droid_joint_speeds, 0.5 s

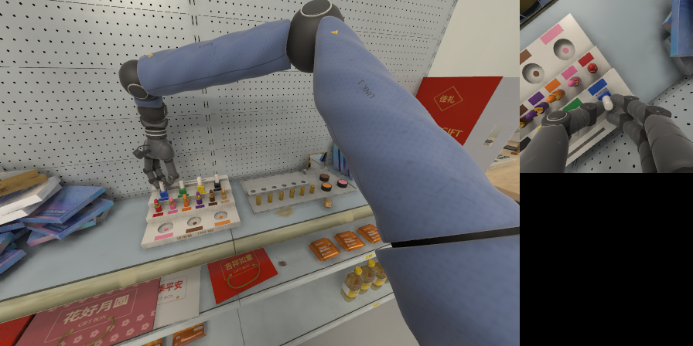R joints 126 8 -113 89 -65 35 125, 777 137 112, 3 12 -99, 64 76 11, 3, tips 0 -13 176, 15 16 178, -15 10 175. Torso joints 527. Base. Head -18 28. Camera 143 -31 450, 84 -27 -47, -31 -95 0

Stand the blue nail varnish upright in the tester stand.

[0.01, 0.00, 0.00, -0.01, -0.01, 0.01, -0.01, 0.96, 0.000, -0.020, 0.007, 0.000, 0.028, 0.010, 0.000, 0.005, 0.001, 0.000, 0.000, 0.000, 0.000, 0.00, 0.00]
